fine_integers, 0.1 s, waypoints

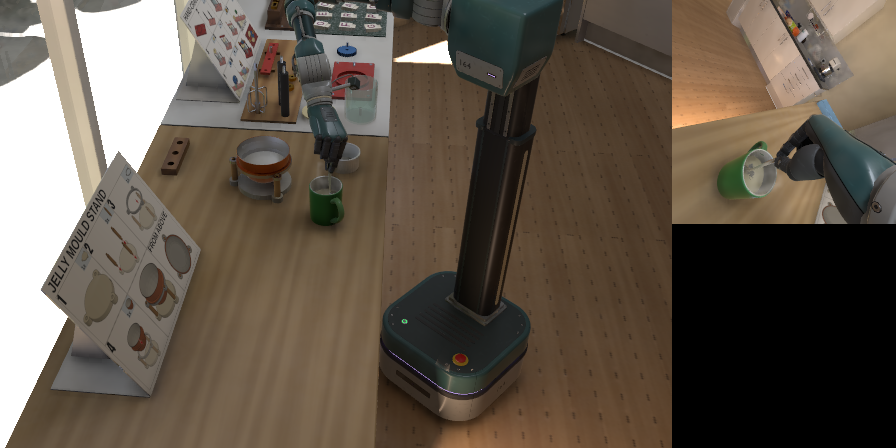R 469 -112 151, 24 9 -97, 29 94 16, 0, tips 15 41 124, 16 53 126, 6 45 62, -10 43 56, -22 42 51. Base. Camera 1513 922 1168, -56 -54 -63, -70 71 2
46858,-11212,15144,4635,28693,1861,0,1529,4146,12446,1635,5277,12590,631,4473,6236,-995,4306,5583,-2189,4197,5116,0,0,0

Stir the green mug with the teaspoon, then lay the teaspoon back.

47431,-12591,15112,4515,28739,1883,35,1884,6229,11558,2134,2928,11505,629,4481,6326,-1005,4331,5558,-2152,4201,5129,55,52,0
